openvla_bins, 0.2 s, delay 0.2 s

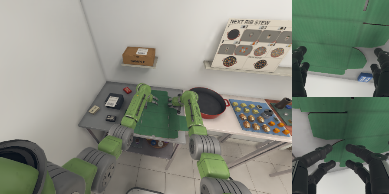R 213 56 927, -21 21 96, -97 -17 -17, 24, tips 18 -22 147, 18 18 146, -18 18 146, -18 -18 146. L 20 40 937, 14 33 93, -99 -2 15, 126, tips 18 74 147, 18 -74 147, -18 -74 147, -18 74 147. Base. Camera 761, 0 -69 -72

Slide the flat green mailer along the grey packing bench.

129 127 131 128 128 128 53 128 128 128 128 128 128 128 128 128 128 128 128 129 126 133 128 128 128 255 128 128 128 128 128 128 128 128 128 128 128 128 128 128 128
